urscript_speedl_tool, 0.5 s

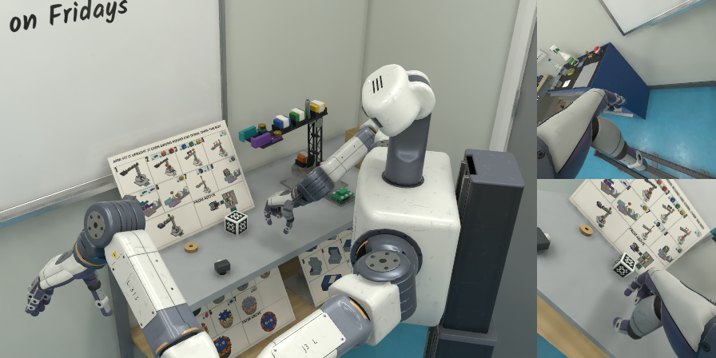R 38 966 1467, -5 99 12, -79 -11 61, 27, tips 15 18 124, 16 76 125, 6 44 74, -10 40 66, -22 39 60. L -332 707 814, 0 100 0, 98 0 -19, 96, tips 15 12 123, 21 -106 124, 4 -106 125, -13 -107 122, -28 -104 102. Base. Camera 1039, 1 48 87, 100 -1 0

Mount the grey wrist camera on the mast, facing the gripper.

speedl(in_tool([0.225, 0.044, 0.008, 0.19, -0.23, 0.41]), a=5) # right
rq_move(183) # right
set_thumb([0.000, 0.000, 0.000]) # right
set_index([0.000, 0.000, 0.000]) # right
set_middle([0.000, 0.000, 0.000]) # right
set_ring([0.000, 0.000, 0.000]) # right
set_little([0.000, 0.000, 0.000]) # right
speedl(in_tool([0.000, 0.000, 0.000, 0.00, 0.00, 0.00]), a=5) # left
rq_move(0) # left
set_thumb([0.000, 0.000, 0.000]) # left
set_index([0.000, 0.000, 0.000]) # left
set_middle([0.000, 0.000, 0.000]) # left
set_ring([0.000, 0.000, 0.000]) # left
set_little([0.000, 0.000, 0.000]) # left
set_base([0.000, 0.000, 0.000])
